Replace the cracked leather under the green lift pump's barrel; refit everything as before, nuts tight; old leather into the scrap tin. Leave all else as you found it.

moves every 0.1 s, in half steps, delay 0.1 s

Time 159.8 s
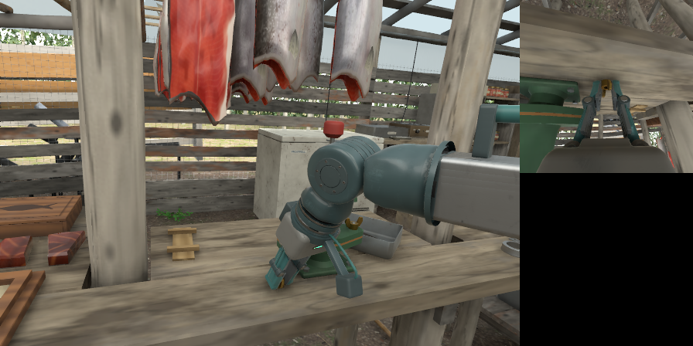C513 R513567364475588540416500446016e545516325

R508412514500516500500
R511402532500524500500
R514406554500528500500
R514426567500526500500
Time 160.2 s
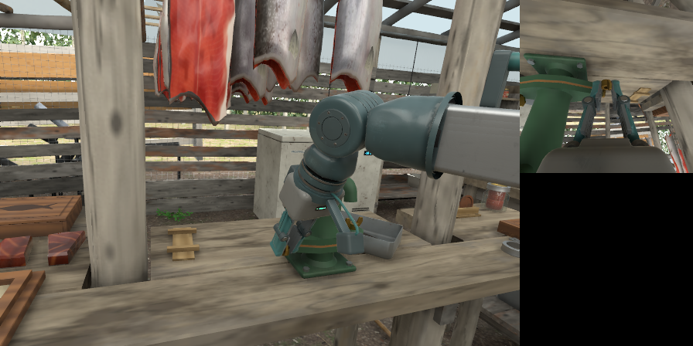C513 R514552368479589542411500455016e545505326

R512452568500524500500
R509482553500518500500
R506508532
R503520515
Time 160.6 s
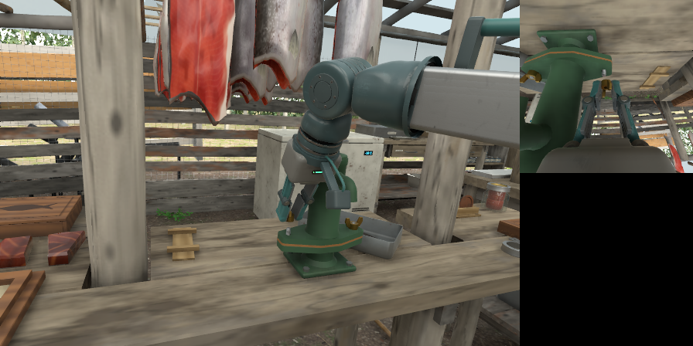C513 R516544378485589544406500467016e543496335

hold
R500506500
hold
hold
hold
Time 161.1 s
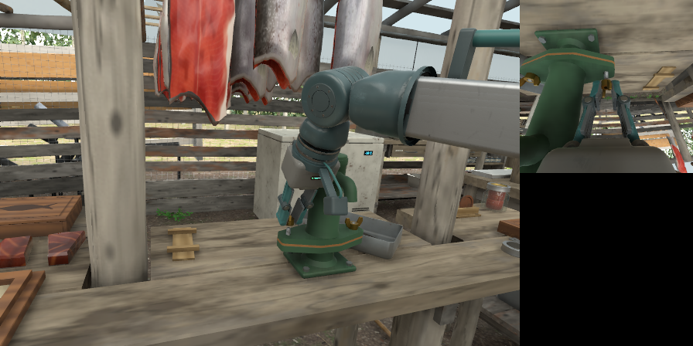C513 R517547379485589544405500468016e542498336

R499502498
R500506497
R502510499
R500514500
R500514500
R500514500
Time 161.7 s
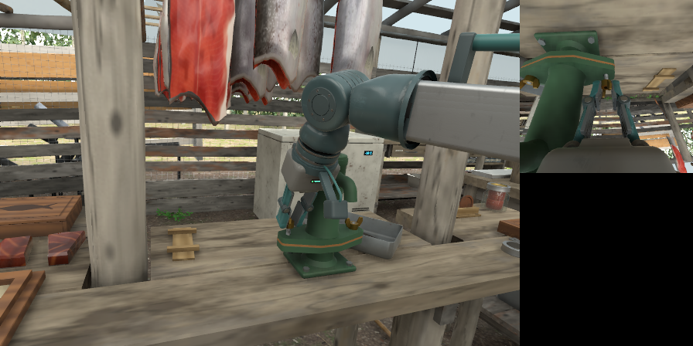C513 R517548379485589544405500468016e543499336

R500510500
hold
hold
R500500500500500500516
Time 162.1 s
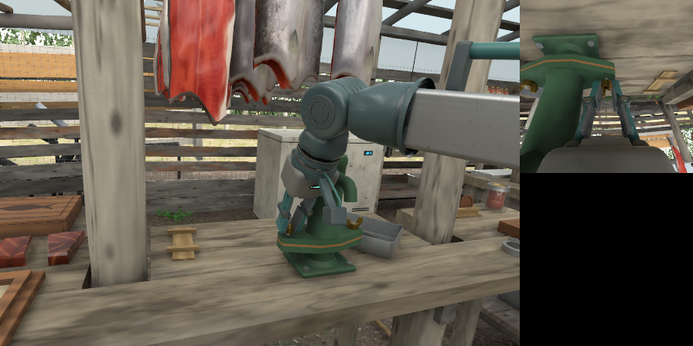C513 R517550379485589544405500468016e543501336

hold
hold
hold
hold
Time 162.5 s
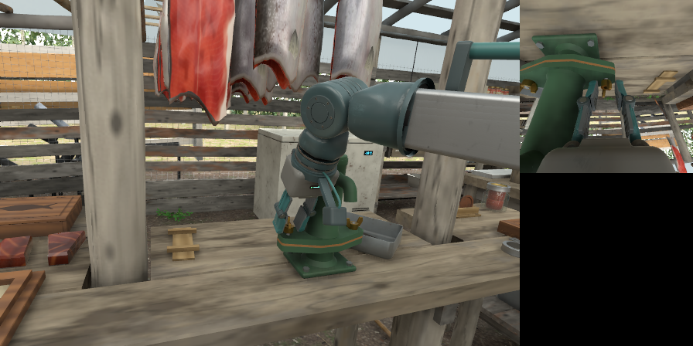C513 R517550379485589544405500468032e542501336

hold
R498500497493500498500
R495500494484500495508
R493500490474500492500
R496500488467500489500
